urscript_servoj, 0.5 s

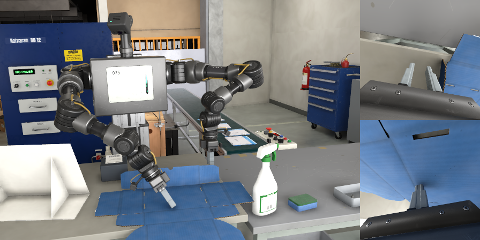R joints 75 5 -108 72 -32 -14 64, 605 73 58, 33 47 -82, -94 14 -30, 0. L joints 93 48 -122 129 -64 -17 70, 367 311 100, 0 0 -100, 99 -13 0, 30. Torso joints 704. Base. Camera 1646 -158 626, -94 25 -23, 26 97 -3
servoj([1.3128, 0.0818, -1.8862, 1.2610, -0.5620, -0.2516, 1.1243]) # right
rq_move(255) # right
servoj([1.6187, 0.8294, -2.1351, 2.2563, -1.1250, -0.2920, 1.2162]) # left
rq_move(185) # left
set_torso([0.704])
set_base([0.000, 0.000, 0.0000])

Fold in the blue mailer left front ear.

servoj([1.2970, 0.0668, -1.8952, 1.2243, -0.5639, -0.2288, 1.1148]) # right
servoj([1.6177, 0.8175, -2.1239, 2.2027, -1.1204, -0.2649, 1.1813]) # left
rq_move(93) # left
set_base([0.000, 0.000, -0.0005])
